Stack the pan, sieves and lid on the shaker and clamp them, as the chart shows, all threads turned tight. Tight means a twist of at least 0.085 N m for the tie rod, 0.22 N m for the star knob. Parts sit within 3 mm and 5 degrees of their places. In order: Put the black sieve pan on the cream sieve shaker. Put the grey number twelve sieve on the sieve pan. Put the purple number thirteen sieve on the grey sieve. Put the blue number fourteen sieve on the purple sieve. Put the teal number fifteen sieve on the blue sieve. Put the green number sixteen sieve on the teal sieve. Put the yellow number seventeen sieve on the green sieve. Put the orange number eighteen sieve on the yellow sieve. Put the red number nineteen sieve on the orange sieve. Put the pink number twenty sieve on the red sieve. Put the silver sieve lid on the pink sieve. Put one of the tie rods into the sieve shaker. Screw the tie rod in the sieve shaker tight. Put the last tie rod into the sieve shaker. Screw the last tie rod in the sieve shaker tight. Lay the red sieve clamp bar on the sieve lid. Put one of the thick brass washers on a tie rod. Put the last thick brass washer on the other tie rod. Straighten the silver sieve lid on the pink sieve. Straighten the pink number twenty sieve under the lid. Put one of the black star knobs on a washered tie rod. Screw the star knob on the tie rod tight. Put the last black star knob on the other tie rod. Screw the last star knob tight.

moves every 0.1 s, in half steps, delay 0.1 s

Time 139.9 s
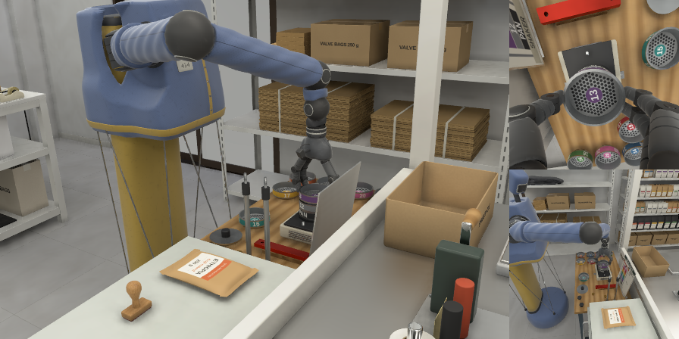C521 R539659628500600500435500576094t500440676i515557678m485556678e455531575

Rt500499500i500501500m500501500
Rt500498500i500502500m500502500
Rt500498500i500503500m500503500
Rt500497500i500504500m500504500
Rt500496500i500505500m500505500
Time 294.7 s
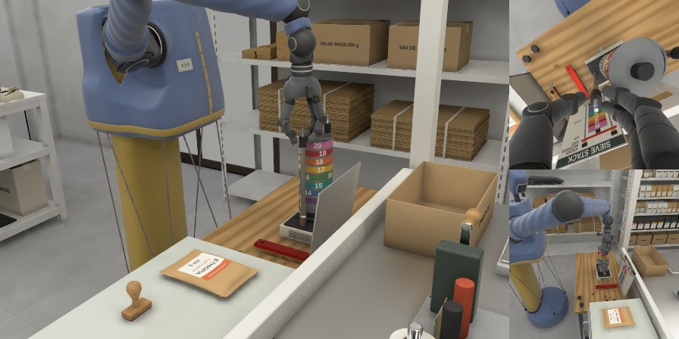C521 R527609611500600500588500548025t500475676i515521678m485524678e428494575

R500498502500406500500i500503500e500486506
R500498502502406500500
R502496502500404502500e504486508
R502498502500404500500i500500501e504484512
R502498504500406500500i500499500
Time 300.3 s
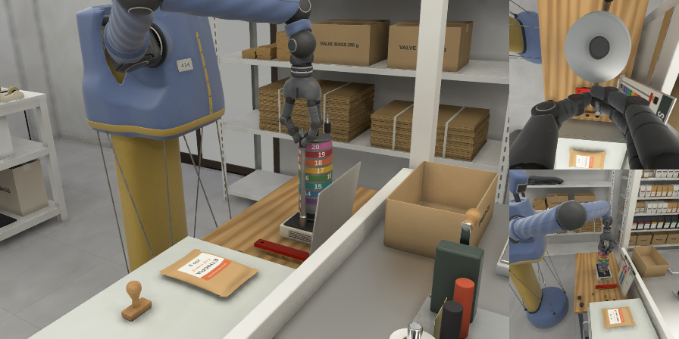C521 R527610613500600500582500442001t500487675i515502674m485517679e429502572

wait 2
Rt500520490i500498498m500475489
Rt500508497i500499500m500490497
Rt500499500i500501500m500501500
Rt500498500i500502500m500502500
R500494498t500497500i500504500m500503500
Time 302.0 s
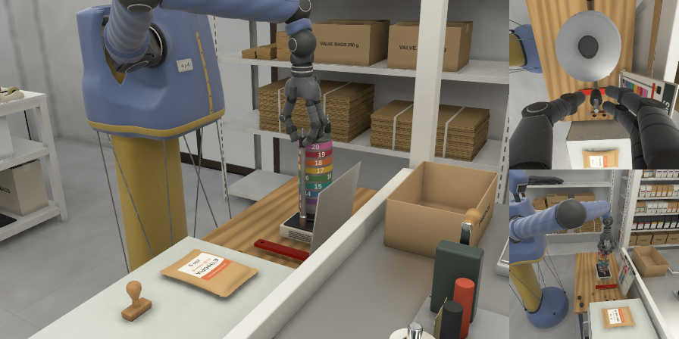C521 R527609612500600500575500434031t500473677i515527678m485526678e429501572

R500478504t500497500i500502500m500503500e496472510
R500456502e490442522
R498438502500494500500e484422534
R494434498500484500500t500497500i500503500m500503500e478430530
R490446488500470500500t500493500i500507500m500506500e476458516
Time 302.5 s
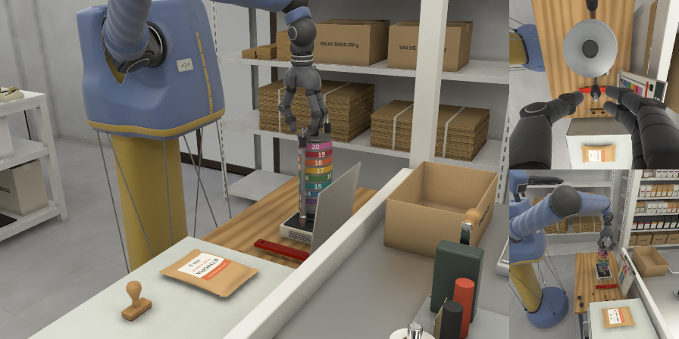C521 R527600612500600500578500437036t500470677i515528678m485528678e427489577

R484466478500454500500i500506500e474480504
R482482472500442500500e474490498
R480488470500436500500e474492498
R480494472500432502500e476494498
R480498474500432502500e478498496
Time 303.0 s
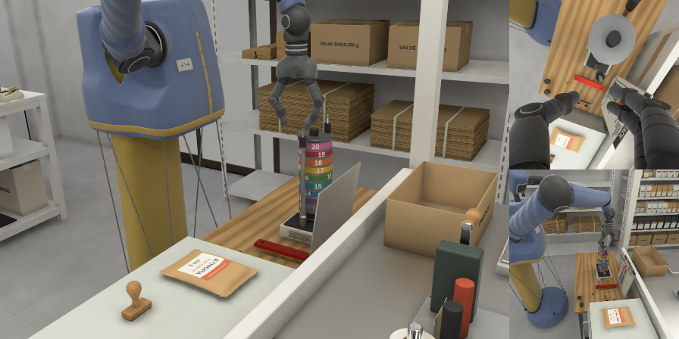C521 R522594604500600500598500482048t500464677i515534678m485534678e419482579

R480506474500432500500e478502494
R478516470500432500500e480504492
R478528470500432500500e482510490
R480542470500432500500e488518486
R480566472498432500500e492534478
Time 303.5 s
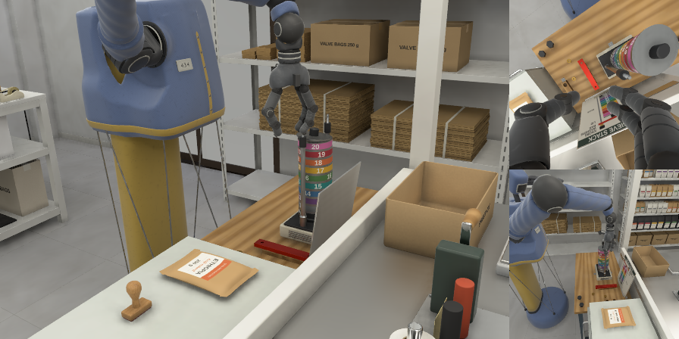C521 R517599596500600501590500544048t500464677i515535678m485534678e413481578

R480586472498436500500e494566462
R484604478500450500500
R488614486500466500500
R494618496498482500500
R496618502498492498500e530564480
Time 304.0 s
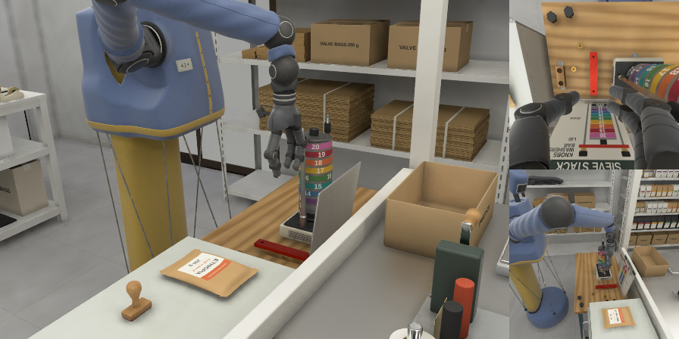C521 R513626589499600500560500580048t500464677i515535678m485534678e414496571

R498618502500496498500e528564482
R498618502500498498500e530568482
R498620502500498498500e532572484
R498616502e530570486
R498604502498498498500e528566490
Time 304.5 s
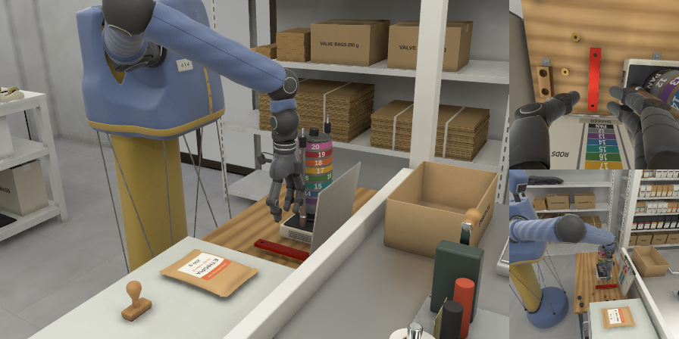C521 R512660589499600500557500582048t500464677i515535678m485534678e423513566

R498586502
R500564504e508564488
R500546504500500498500e492562484
R498524502e494544490
hold
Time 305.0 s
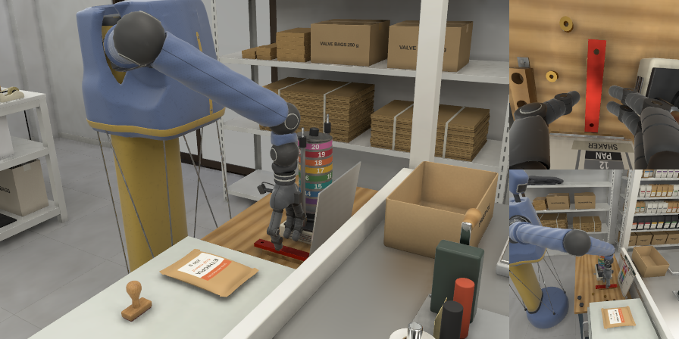C521 R512680589500600500556500583048t500464677i515535678m485534678e428529563

hold
hold
R502510500e494528494
R502524500e492554490
R500530500e486560488
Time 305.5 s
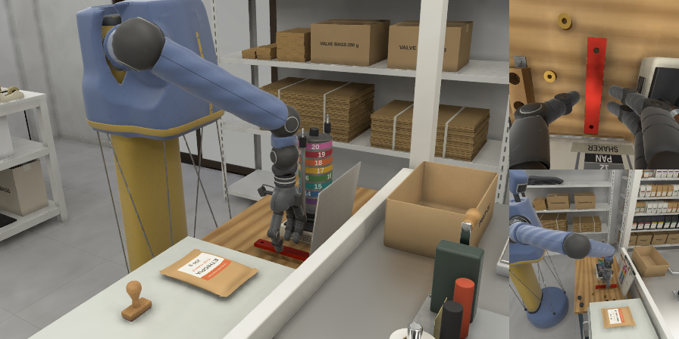C521 R513682588500600500556500583048t500464677i515535678m485534678e427533563

R500524502e486554490
R500514504e492536494
hold
hold
Rt500505500i500495500m500495500
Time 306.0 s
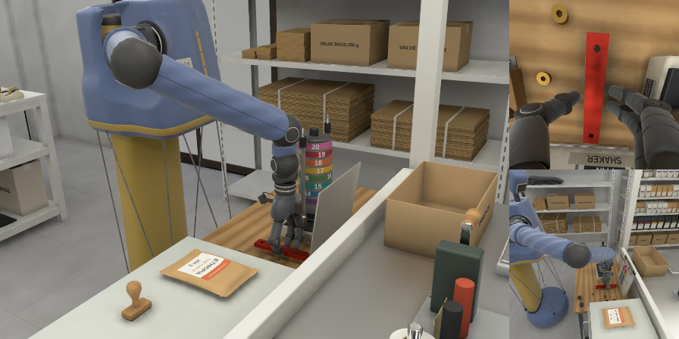C521 R513687588500600500556500583048t500464677i515535678m485534678e425543561

Rt500506500i500494500m500494500
Rt500506500
Rt500506500i500494500m500494500
Rt500506500i500494500m500494500
Rt500506500i500494500m500494500
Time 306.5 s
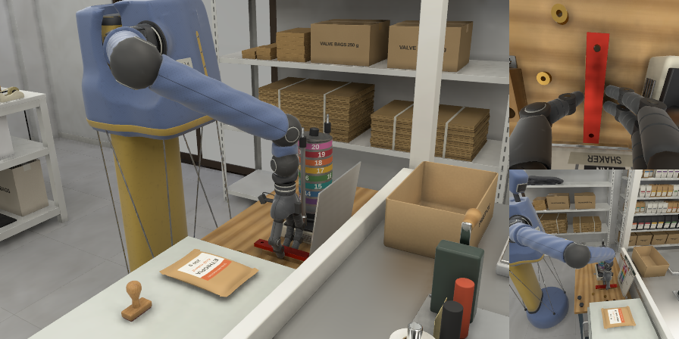C521 R513687588500600500556500583033t500471677i515527678m485527678e425543561

Rt500501500i500494500m500494500
Rt500504499i500498499m500497499
Rt500510496i500494497m500493497
Rt500516494i500490496m500489496
Rt500518494i500488496m500488496
Rt500516494
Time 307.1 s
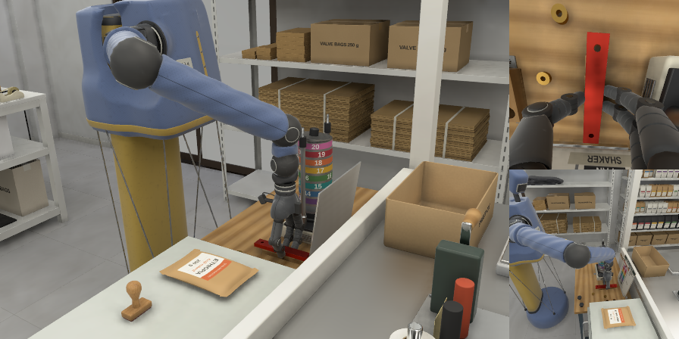C521 R513687588500600500556500583027t500474676i515524678m485524678e425543561

Rm500487496
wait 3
R500494502
R500478502e488508496
R500454502
R498424504500498500500
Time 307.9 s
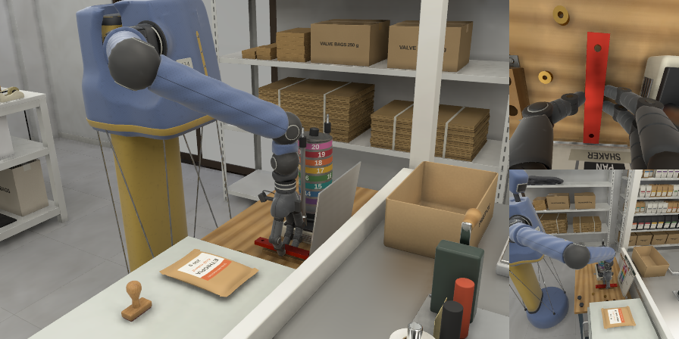C521 R513684588500600500556500583027t500475676i515524678m485524678e424543560

R500396506
R500380506500496500500e480442504
R502374508e480436506
R504374508500496502500e484438508
R504374508500496502500e484442508
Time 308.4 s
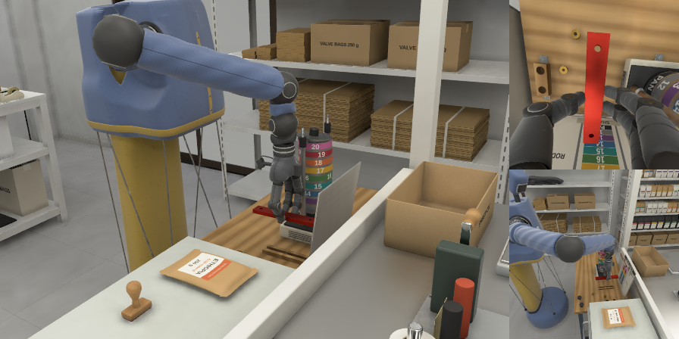C521 R513655589501600500554500584027t500475676i515524678m485524678e417530561

R502372508500494502500e484442510
R502374508e486440512
R504374508500494502500e490442514
R506374512500490502500e492442516
R510376524502480502500e500440520
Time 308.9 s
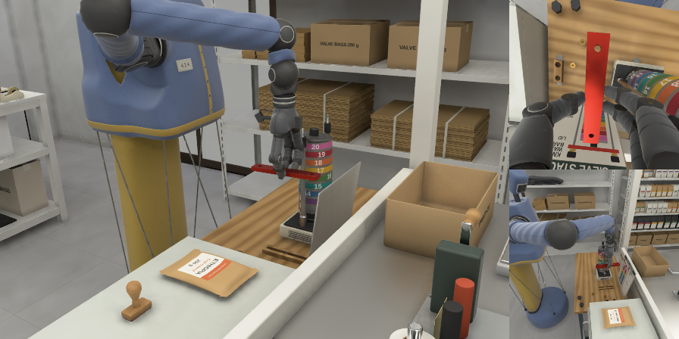C521 R514622590501600499549500587027t500475676i515524678m485524678e412514563

R514382536502468502500e510438524
R522394548500454502500e522438528
R526410558500444502500e530416542
R530438566500436502500e536396558
R530464568500434500500e538406560
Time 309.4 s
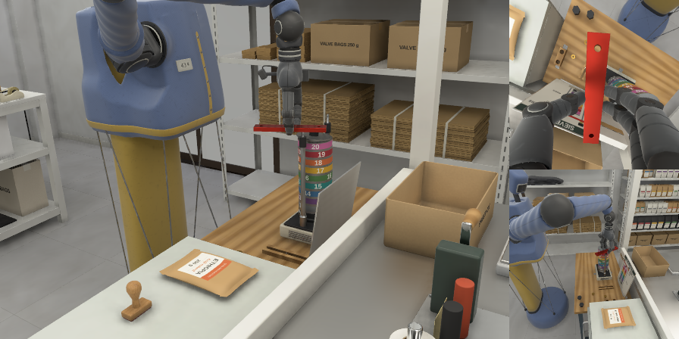C521 R519595602500600500511500599027t500475676i515524678m485524678e415494571

R530484568500434500500e540444544
R530492568500432500500e542472530
R528498566502432500500e544484524
R528502566502432500500e544488524
R528506566502436500500e546492522
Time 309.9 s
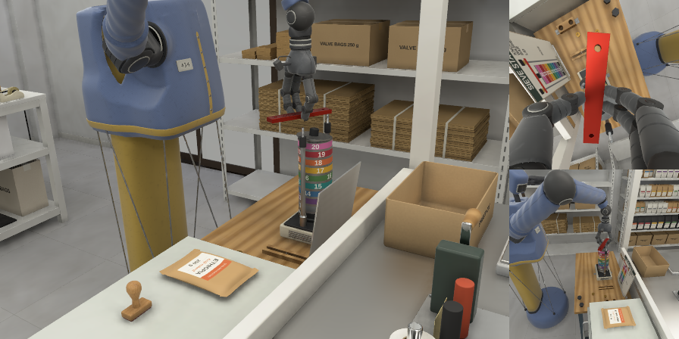C521 R527593620500600500449500586027t500475676i515524678m485524678e426478584

R526508564500440500500e544494522
R520508550500454500500
R514508534500468498500e524516498
R506504518502484498500e512522488
hold
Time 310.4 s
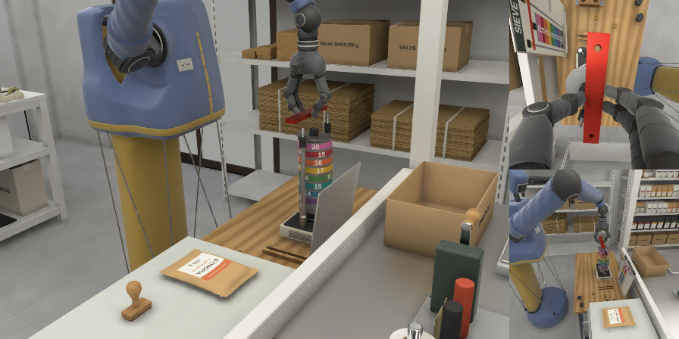C521 R533595632500600499417501556027t500475676i515524678m485524678e437476589

hold
R500494504500500500500
hold
R502496504
R512498494
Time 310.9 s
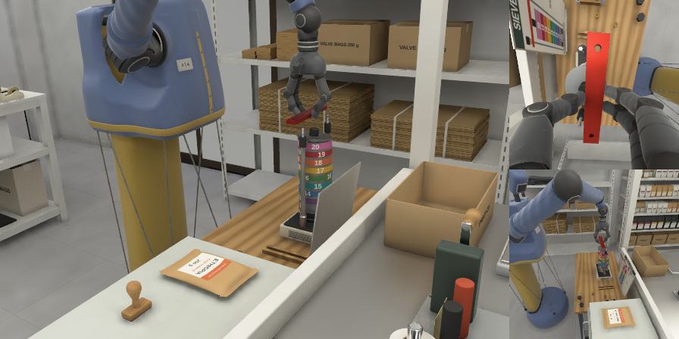C521 R533596632500600500417500556027t500475676i515524678m485524678e438478588

R526500486502500498500
R528504484
R520510488
R512514496500500500500
R504514504
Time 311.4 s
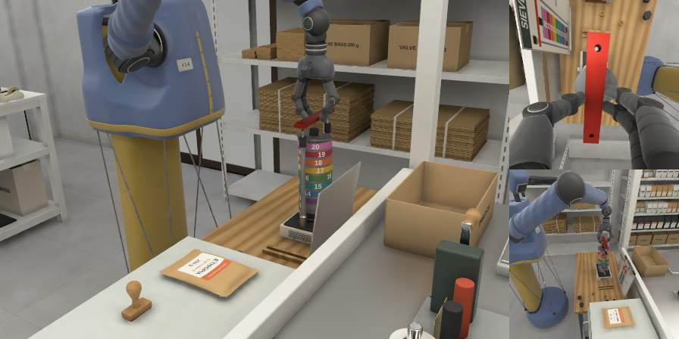C521 R539598628500600501417500556027t500475676i515524678m485524678e440480588

R498508506
R498500504
hold
hold
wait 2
R498506504
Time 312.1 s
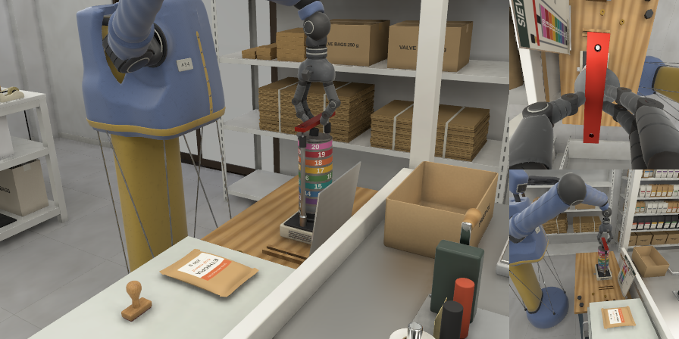C521 R539600629500600501417500556027t500475676i515524678m485524678e442481588

R498516504
R500522502
R500520502e506512496
R498510504
R498502504t500511497i500491498m500490497
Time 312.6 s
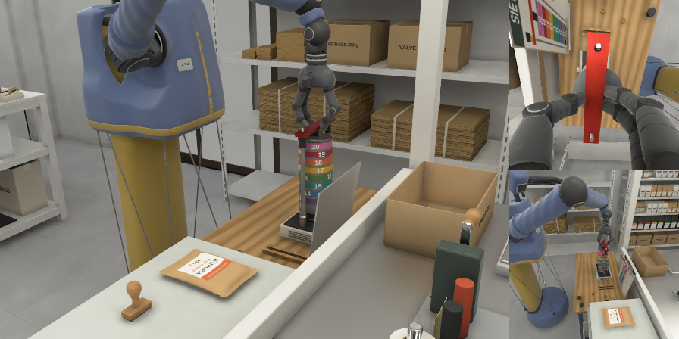C521 R539605628500600502417499556027t500475676i515524678m485524678e443484587

R498504504t500504499i500497499m500497499
Rt500499500i500501500m500501500
Rt500498500i500503500m500503500
Rt500498499i500504500m500504500
Rt500497500i500504500m500504500
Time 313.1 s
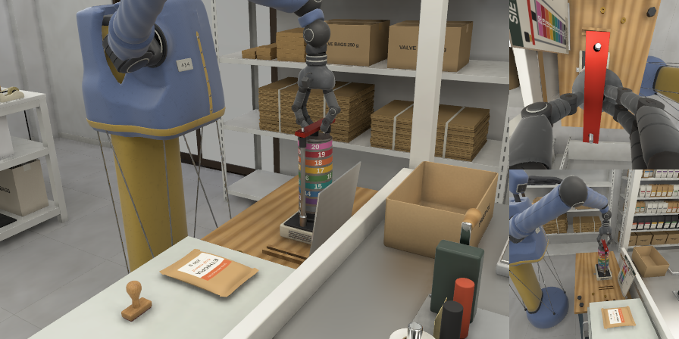C521 R539605629500600501417499556031t500472677i515525678m485525678e443484587

R500496504t500494500i500505500m500506500
Rt500496500m500504500
hold
hold
hold
hold
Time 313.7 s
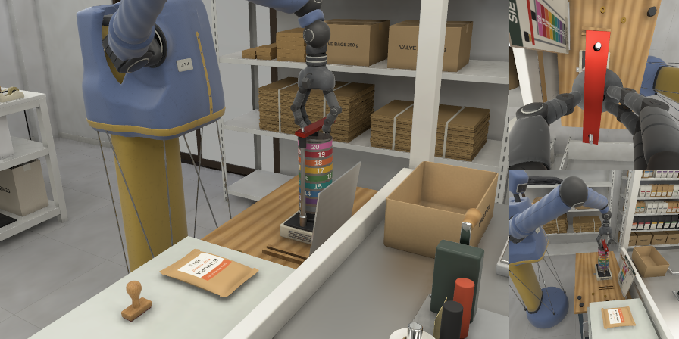C521 R539606629500600501417500556042t500467676i515531678m485531678e443484587

R498486504t500491500i500509500m500509500
R498472504
R500456504498500500500i500508500
R500448504
R500452504
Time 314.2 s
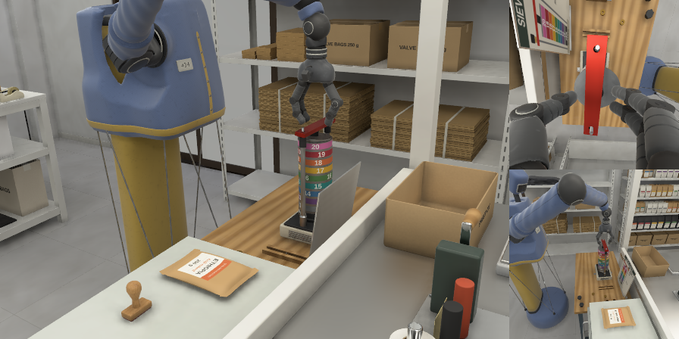C521 R539599629501600501417500556059t500459676i515540678m485540678e442481588

R498466504498500502500
R500482502e502488510
hold
hold
hold
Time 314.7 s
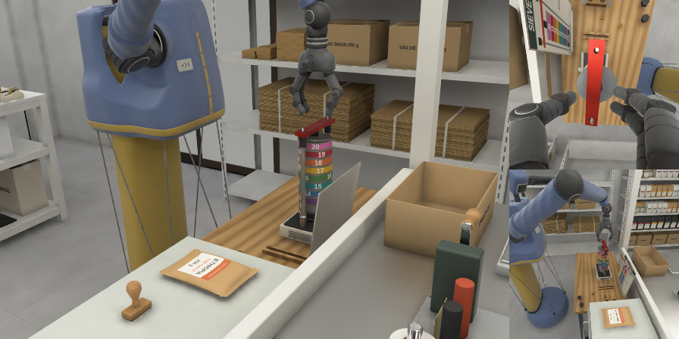C521 R539593629500600500417500556060t500458676i515540678m485540678e441477591

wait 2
Rt500497501i500503501m500503500
Rt500485504i500515503m500515503
Rt500472505i500529504m500530504
Rt500460501i500542500m500542500
Rt500467498i500531498
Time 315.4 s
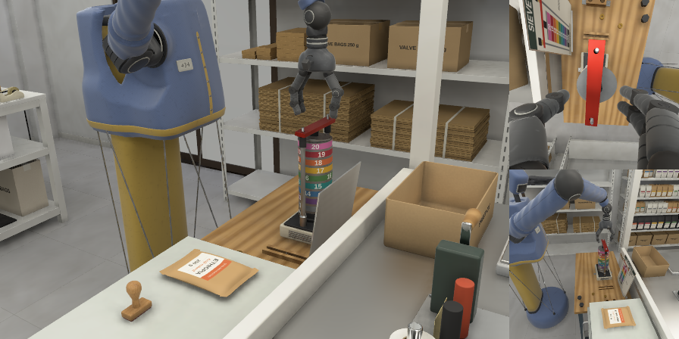C521 R539593629500600500417500556101t500438681i515561682m485561682e441477591

Ri500522496m500522496
Rt500488496
hold
Rt500496498
R494498500500506500500t500508500i500492500m500492500
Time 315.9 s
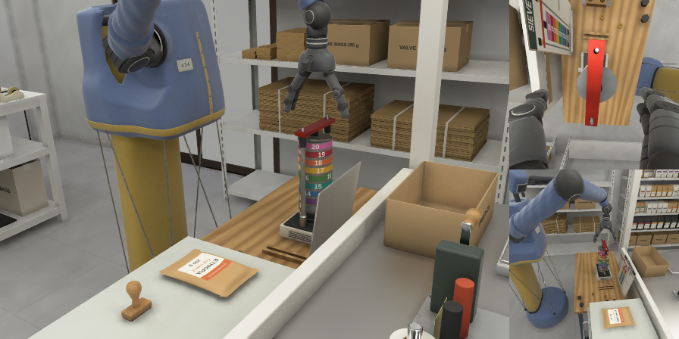C521 R539593629500600500417500556152t500408677i515590678m485591678e441477590

R486500496500516500500t500513500i500488500m500488500
R478504492500526498500t500512500
R470506488500536498500t500509499i500490499m500490499
R466506484500542500500t500506499i500490499m500490499
R466506484500544500500t500506500i500489500m500489500e472514478
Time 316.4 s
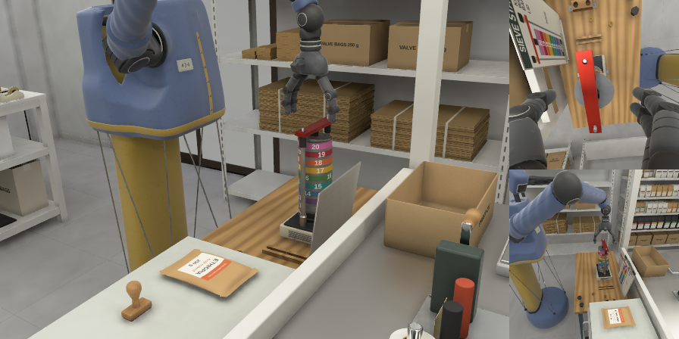C521 R534595626501600500432500573130t500423677i515575678m485575678e436479586

R466506486498544500500t500506500i500488500m500488500
R466506486498544502500t500507500i500488500m500488500
R464508484500544502500t500508500i500488500m500488500
R464510484500544500500t500508500i500488500m500488500
R464514484500544500500t500508500i500488500m500488500
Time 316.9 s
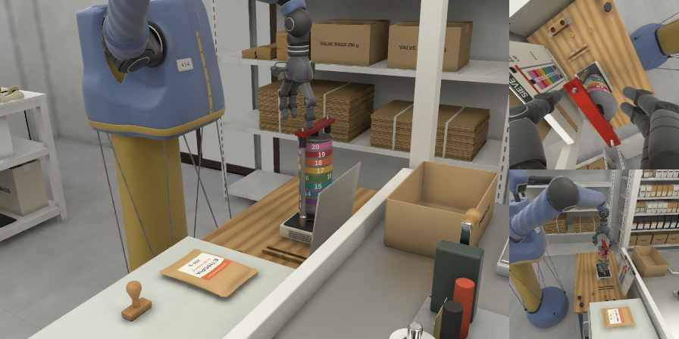C521 R524597620500600500468500595102t500433677i515557678m485558678e427483581

R466520484500544500500t500509500i500488495m500488496e470522480
R466522484500544500500t500509500i500488489m500488490
R466522484500544500500t500510500i500487483m500487484
R464522484500544500500t500509500i500489487m500488486
R464522484498542500500t500512493i500489493m500489492
